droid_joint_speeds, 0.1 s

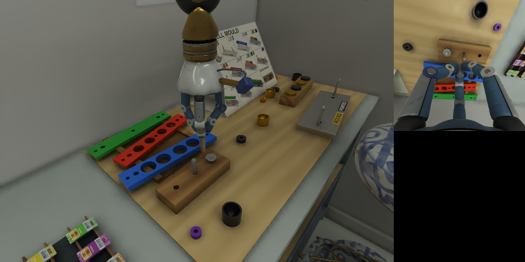R joints -35 38 7 79 -5 63 -25, 478 344 169, 1 0 -100, 37 93 0, 7, tips 0 -10 146, 11 6 146, -9 6 146. Torso joints 550. Base. Camera 201 628 425, 60 -58 -55, -72 -70 -5

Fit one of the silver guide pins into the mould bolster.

[0.35, -0.42, 0.03, 0.80, 0.02, -0.37, -0.41, 1.00, 0.000, 0.000, 0.000, 0.000, 0.000, 0.000, 0.000, 0.000, 0.000, 0.000, 0.000, 0.000, 0.00]
